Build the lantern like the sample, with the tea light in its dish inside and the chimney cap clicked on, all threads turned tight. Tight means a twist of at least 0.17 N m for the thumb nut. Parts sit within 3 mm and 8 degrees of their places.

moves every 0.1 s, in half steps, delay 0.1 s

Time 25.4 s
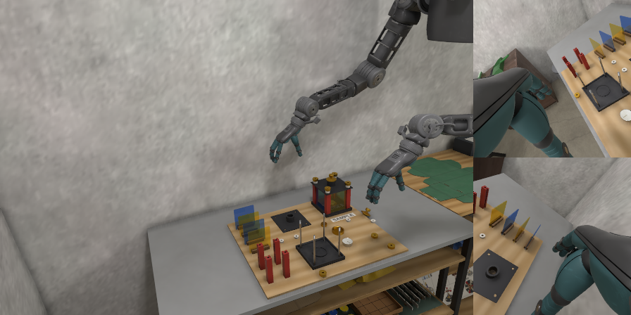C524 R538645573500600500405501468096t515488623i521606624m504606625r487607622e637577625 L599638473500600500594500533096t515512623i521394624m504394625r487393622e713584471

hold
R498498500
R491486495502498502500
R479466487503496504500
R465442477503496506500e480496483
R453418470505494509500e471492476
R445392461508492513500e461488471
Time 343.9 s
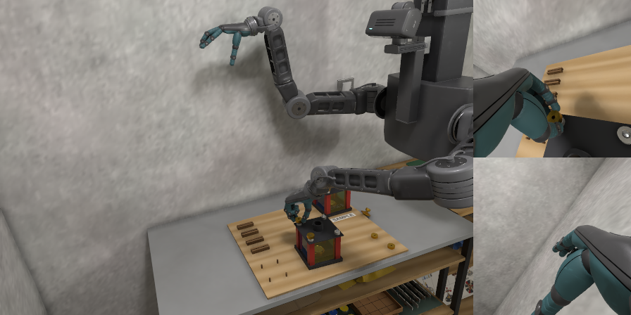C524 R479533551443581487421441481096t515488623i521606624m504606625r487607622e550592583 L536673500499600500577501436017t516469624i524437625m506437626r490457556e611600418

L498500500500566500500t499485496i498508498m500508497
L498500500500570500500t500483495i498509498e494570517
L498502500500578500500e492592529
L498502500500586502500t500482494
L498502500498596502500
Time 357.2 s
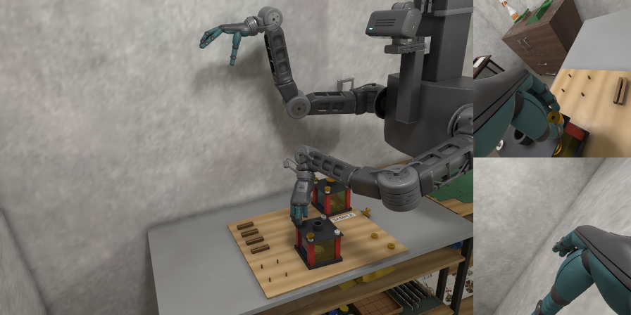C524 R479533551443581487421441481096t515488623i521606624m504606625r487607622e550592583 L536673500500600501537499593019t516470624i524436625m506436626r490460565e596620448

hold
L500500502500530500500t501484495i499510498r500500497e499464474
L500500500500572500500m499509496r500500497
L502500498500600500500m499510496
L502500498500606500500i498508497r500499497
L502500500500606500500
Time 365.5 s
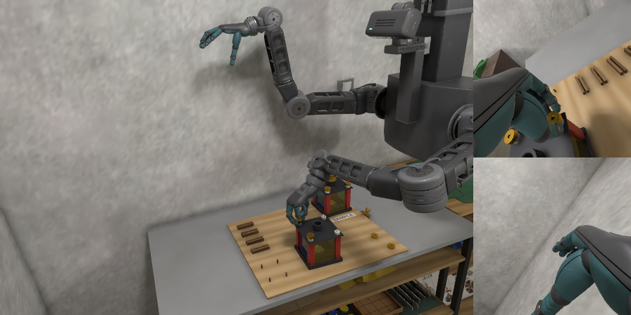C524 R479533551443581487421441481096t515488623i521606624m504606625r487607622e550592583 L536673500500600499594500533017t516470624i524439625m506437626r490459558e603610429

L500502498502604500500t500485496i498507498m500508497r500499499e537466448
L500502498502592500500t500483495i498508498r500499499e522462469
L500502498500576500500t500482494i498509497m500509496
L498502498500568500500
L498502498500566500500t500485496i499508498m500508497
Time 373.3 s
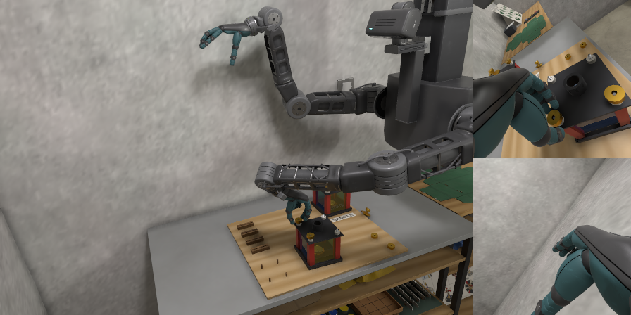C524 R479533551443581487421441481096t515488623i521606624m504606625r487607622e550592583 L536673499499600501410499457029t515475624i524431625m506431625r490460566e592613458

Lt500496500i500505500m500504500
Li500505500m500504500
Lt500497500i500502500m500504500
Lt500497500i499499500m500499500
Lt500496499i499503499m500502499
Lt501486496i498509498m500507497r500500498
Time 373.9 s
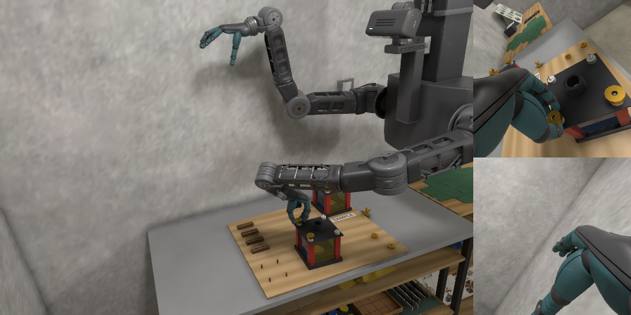C524 R479533551443581487421441481096t515488623i521606624m504606625r487607622e550592583 L536673499499600501410499456020t515470624i524435626m506435625r490460566e592613458

Lt502477491i498515495m499513494r500500497
L500500500500506500500t503475490i498515495m499514494
L500500500500540500500t503475490i498515495r500500497
L500500502500578502500m500513495r500500497
L500500502498598502500e490478565
L500498500498594500500t499476491m500511496r500499497
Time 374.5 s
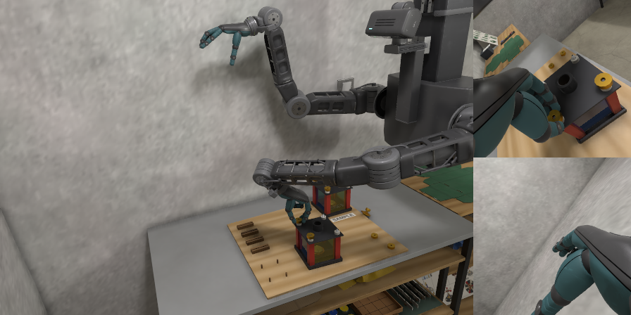C524 R479533551443581487421441481096t515488623i521606624m504606625r487607622e550592583 L536673500499600502400499492015t520468624i524436626m505439624r490460561e590612465

L501498496498560500500t495475490i498516494m500509496
L499500496498524500500
Lt492476490r500499497
hold
Lt494482493i497511496m501506497r500500499
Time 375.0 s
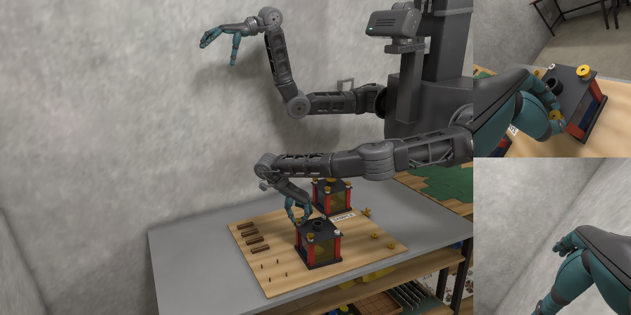C524 R479533551443581487421441481096t515488623i521606624m504606625r487607622e550592583 L536673500499600501404499528013t522467623i525437625m505440624r490458557e589609472

Lt497494498i499504499m500502499r500500501
L500498498500498500500t500501500i500499500m500499500r500501502
L500498498500496500500t500503500i500497500m500497500
L498500498502490500500t500505500i500495500m500495500
L498500498502458500500t496507500i500494500m501492500r500501504
L500502500502424500500t494506501i499496500m501492501r500501505
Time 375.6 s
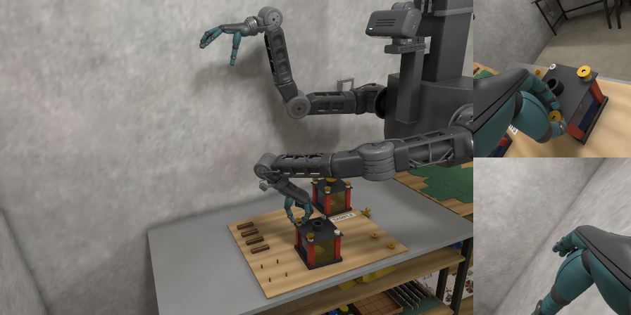C524 R479533551443581487421441481096t515488623i521606624m504606625r487607622e550592583 L536673500499600501403499524021t523471624i525434625m504436624r490459558e589609471

L500502500502406500500t494504501i499498500m502495501r500501506e505514442
L500500498502410500500r500500504
L500498498502442498500t498500500
Lm500501500
L499500504500496500500t499500500r500500501
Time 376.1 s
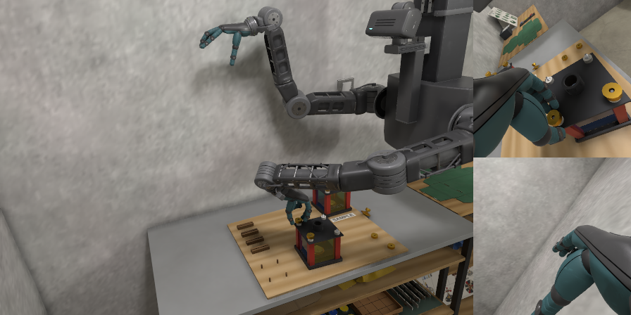C524 R479533551443581487421441481096t515488623i521606624m504606625r487607622e550592583 L536673499499600501409499458032t516477625i524430625m506429625r490460565e592613458

hold
hold
hold
hold
hold
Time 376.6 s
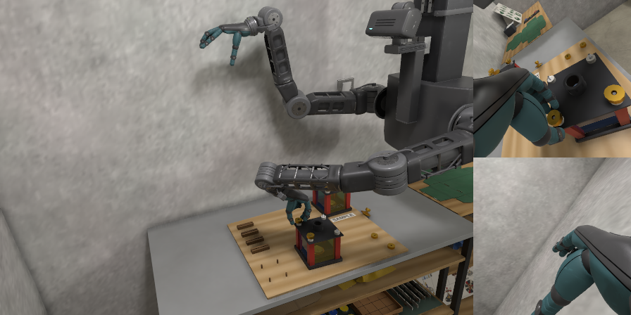C524 R479533551443581487421441481096t515488623i521606624m504606625r487607622e550592583 L535673499499600501410499457032t515477625i524430625m506430625r490460566e592613458

Lt500495500i500505500m500505500
hold
Lt500495500i500505500m500505500
Lt500495500i500505500m500505500
Lt500495500i500501500m500505500
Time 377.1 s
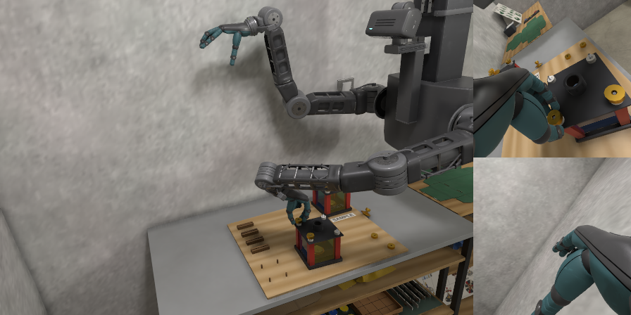C524 R479533551443581487421441481096t515488623i521606624m504606625r487607622e550592583 L536673499499600501410499457023t515472625i524434626m506434625r490460566e592613458

Lm500500499
Lt500491497i499506498m500505498r500500499
L500500500t501481493i498512496m500510495r500500497
L500500502500508500500
L500500500500542500500t502481494i498512497m499511496r500500497
L500498500498578500500r500500497
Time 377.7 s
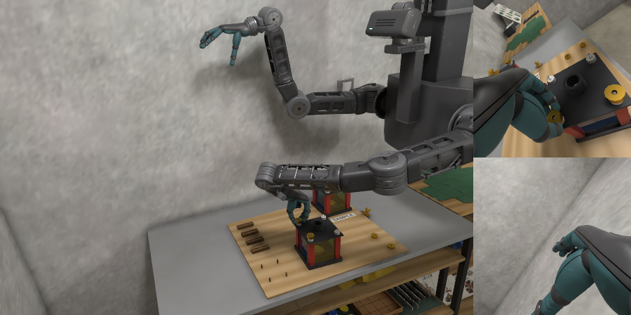C524 R479533551443581487421441481096t515488623i521606624m504606625r487607622e550592583 L536673500499600501409499458017t515469624i524436625m507437625r490460564e592613459

L500498502498596502500t502481494e488478565
L500498500498594502500t499479492i498512496r500500497
L500498498498562500500t497477491i498515495r500499497
Lt494475489i498516494m501508496
Lt493475490r500499498
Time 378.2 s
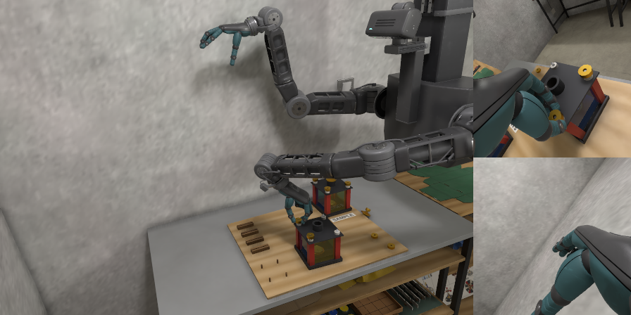C524 R479533551443581487421441481096t515488623i521606624m504606625r487607622e550592583 L536673500499600501404499527014t522468624i524436626m505440624r490460559e589609471

Lt492475490i497516494m501509496r500499498
Lt496482493i497512496m500507497
Lt497493498i499504499m500502499r500500501
L498498498500498500500t500501500i500499500m500499500
L498498498500496500500t500503500i500497500m500497500
Lt500505500i500495500m500495500
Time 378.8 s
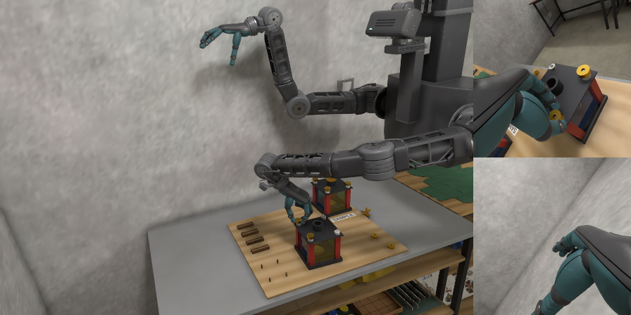C524 R479533551443581487421441481096t515488623i521606624m504606625r487607622e550592583 L536673500499600501404499528016t523468624i525435626m505439625r490459558e589609471

L498500498500496500500t495510500i499492499m501490500r500501503
L500498500t494508500i499494499m501489500r500501505
L502492502i499497500m501493501r500501506
L500482500t496501500m501498500
L500472500r500500503e497478494
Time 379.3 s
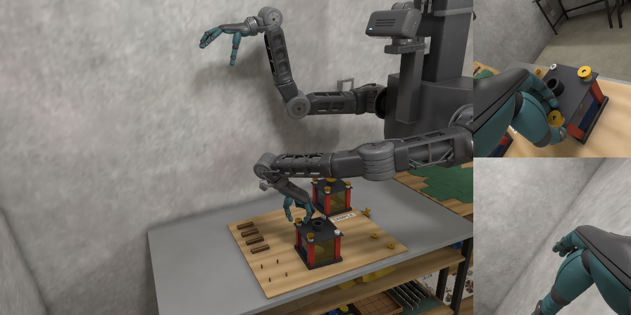C524 R479533551443581487421441481096t515488623i521606624m504606625r487607622e550592583 L536672500499600501403499525036t518478624i524427625m506427625r490460563e589609471

L500468500m500501500e497470492
L500470500e499474492
L500476500e501480494
L500486500
hold
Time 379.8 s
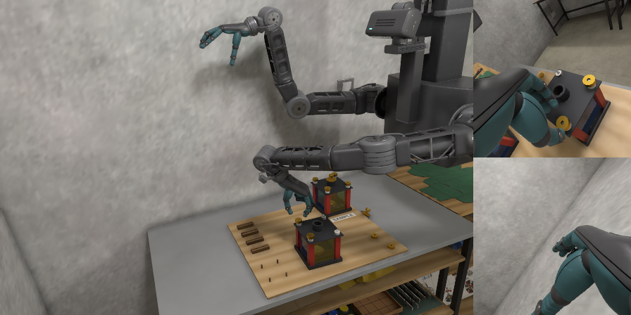C524 R479533551443581487421441481096t515488623i521606624m504606625r487607622e550592583 L536665500499600501403499525035t515478624i523428626m506428625r490460566e589603469

hold
hold
B496500500
B484500500
B468500500
B455500500
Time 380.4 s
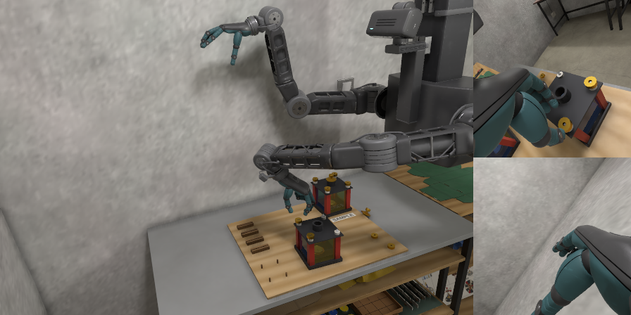C524 R480532552442581487422441481096t515488623i521606624m504606625r487607622e552592584 L537664500499600501403499525035t515478624i523428626m506428625r490460566e591603470

B450500500
B456500501
B470500501
hold
hold
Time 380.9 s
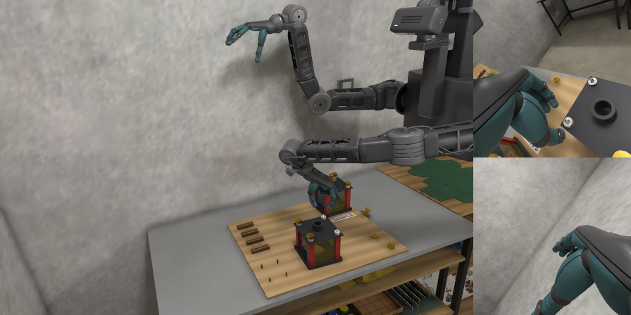C524 R502533559443581487421441481096t515488623i521606624m504606625r487607622e572592591 L560665508500600501403499525035t515478624i523428626m506428625r490460566e612603477

hold
hold
hold
hold
hold
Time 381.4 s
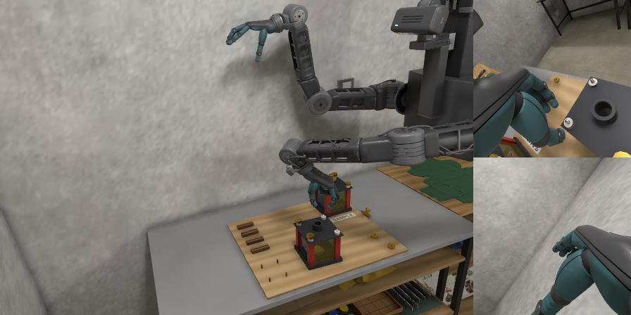C524 R502533559443581487421441481096t515488623i521606624m504606625r487607622e572592591 L559665507499600501403499525035t515478624i523428626m506428625r490460566e612603477

L502494498500496500500
L506490499500490500500
L511490495500484500500
L519496496500478500500
L527504491500470500500e507502444
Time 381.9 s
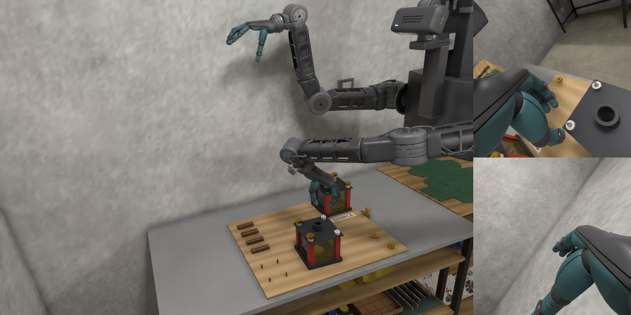C524 R502533559443581487422441481096t515488623i521606624m504606625r487607622e572592591 L560663507499600501402499519035t515478624i523428626m506428625r490460566e612602474

L536512490500466498500t500501500e512504437
L538516487502464498500e515508431
L540520489502462498500
L540522489500462500500
L540524489500462500500
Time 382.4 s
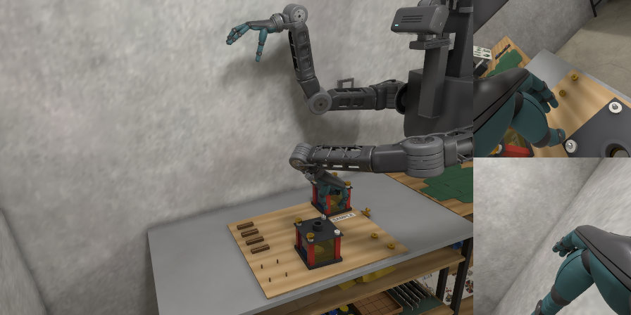C524 R502533559443581487422441481096t515488623i521606624m504606625r487607622e573592591 L569666505499600501401499488036t515479624i523428626m506428625r490460566e616604458

L540522489502464498500
L540522487502464498500
L540522487500464500500e532506440
L540522489500462500500
L540522489500462498500
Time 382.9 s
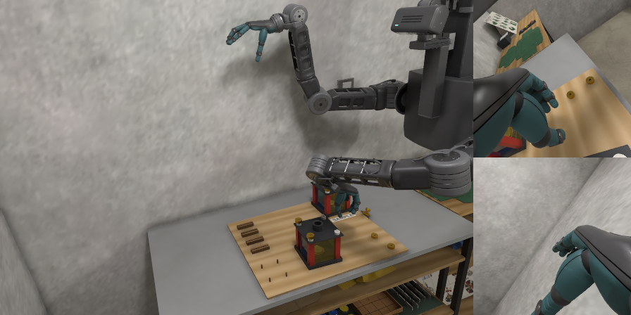C524 R502533559443581487422441481096t515488623i521606624m504606625r487607622e572592591 L579672502499600500410499456036t515479624i523428626m506428625r490460566e623608441

L540522489502462498500
L540522489502464500500
L540522487500464500500
L540522487500464500500e547504452
L540522489500464498500e548502454
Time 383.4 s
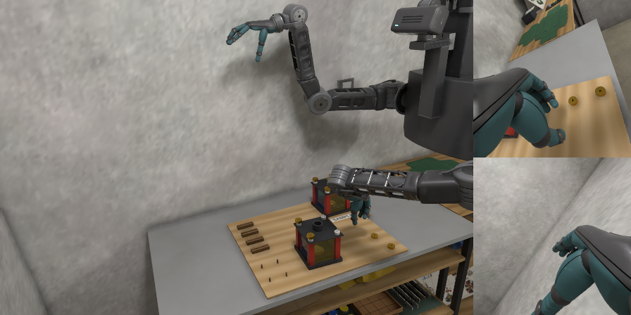C524 R502533559443581487422441481096t515488623i521606624m504606625r487607622e573592591 L590678499499600500430500428036t515479624i523428626m506428625r490460566e635611427

L542522489500462498500e550504456
L542524489500462500500e552506458
L540522487502464500500e554504461
L540522487502464500500t500501500i500499500m500499500
L540522489500464500500
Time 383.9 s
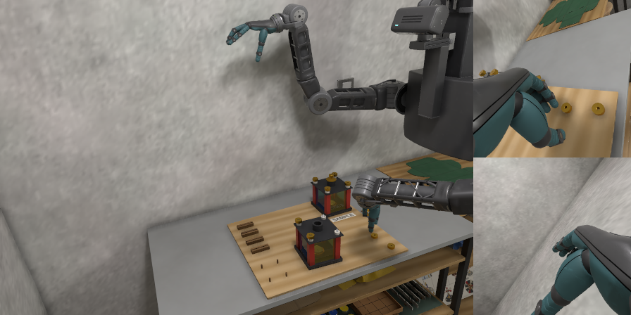C524 R502533559443581487421441481096t515488623i521606624m504606625r487607622e573592591 L601684496500600500458500409036t515479624i523428626m506428625r490460566e648612416

L540522489500464500500
L540522489500464500500
L540522489500464500500
L536518490500468500500
L529514492502472500500
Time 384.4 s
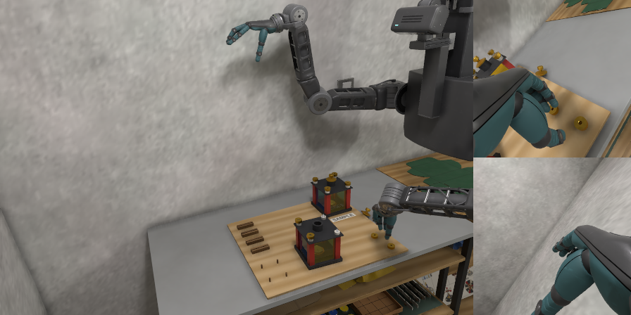C524 R502533559443581487422441481096t515488623i521606624m504606625r487607622e572592591 L611690493500600500490500400038t515480624i523427626m506427625r490460566e663612408

L521510495502480500500
L515508496500488498500e513492494
Le502496498
L498500500500498500500
hold
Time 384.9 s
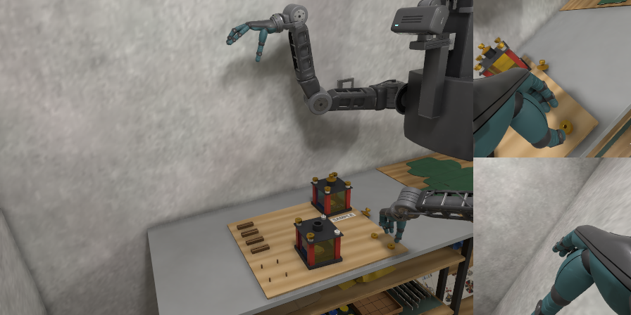C524 R502533559443581487422441481096t515488623i521606624m504606625r487607622e573592591 L616692492500600500506500400038t515480624i523427626m506427625r490460566e669612405

hold
L500510500
L500520498
L500534498
L500542500498502500500
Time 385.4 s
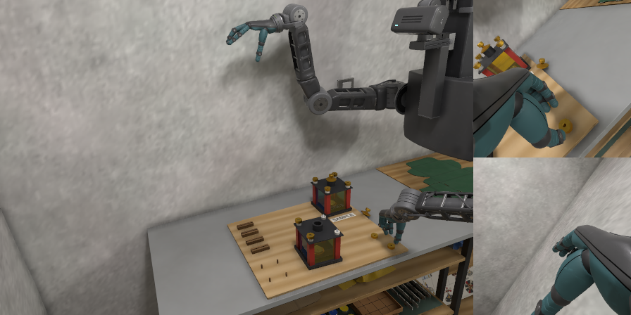C524 R502533559443581487422441481096t515488623i521606624m504606625r487607622e573592591 L616694492500600500507500400038t515480624i523427626m506427625r490460566e669613406

L500540500
L500534500
L500522500
L500512500e494498501
L498504500
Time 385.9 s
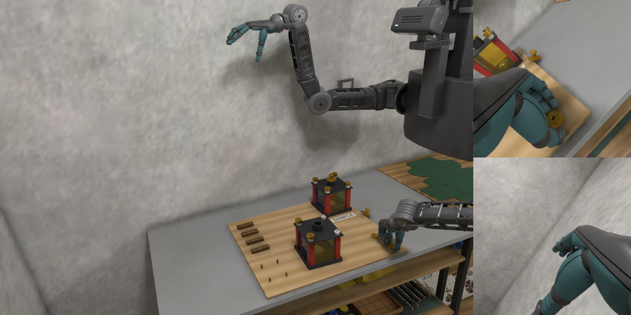C524 R502533559443581487422441481096t515488623i521606624m504606625r487607622e572592591 L616703492500600499506499400038t515480624i523427626m506427625r490460566e667617407

hold
hold
Lt500495500i500505500m500505500
hold
hold
Lt500496500i500506500m500505500
